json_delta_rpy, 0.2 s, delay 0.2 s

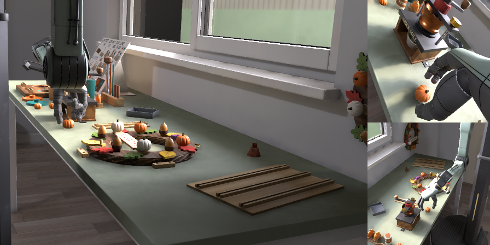R 165 424 38, 0 0 -100, 79 62 0, 62, tips 20 16 149, 31 97 150, 8 97 150, -13 48 79. Base. Camera -136 -1243 380, 39 90 -20, 92 -39 5

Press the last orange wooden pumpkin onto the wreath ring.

{"arm": {"position": {"x": -0.1, "y": -0.2, "z": -3.2}, "grip": 0.43, "thumb": {"thumb_x": 0.0, "thumb_y": 1.9, "thumb_z": 0.0}, "index": {"index_x": 0.0, "index_y": -3.2, "index_z": 0.0}, "middle": {"middle_x": 0.0, "middle_y": -3.3, "middle_z": 0.0}}}
